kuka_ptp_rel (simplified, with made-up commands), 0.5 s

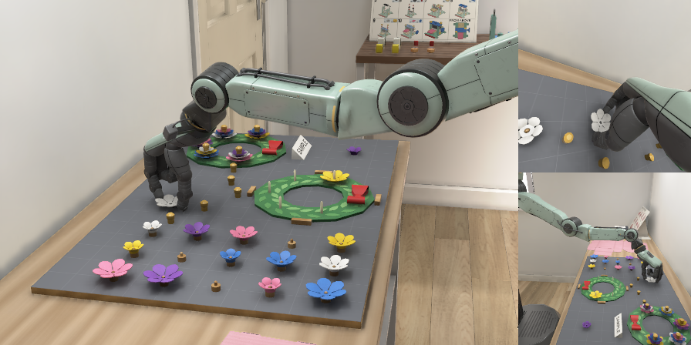R joints 17 58 36 -13 -57 20, 873 -263 32, 2 -2 -100, 83 -56 3, 30, tips 19 22 148, 20 89 150, 8 52 88, -14 49 79. Torso joints 544. Camera 461 947 550, 18 -92 -35, -98 -18 -3

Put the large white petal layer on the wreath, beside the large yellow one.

PTP_REL {A1 0.10, A2 -0.62, A3 7.13, A4 -0.14, A5 -6.63, A6 -0.09}
GRIP(28.4)
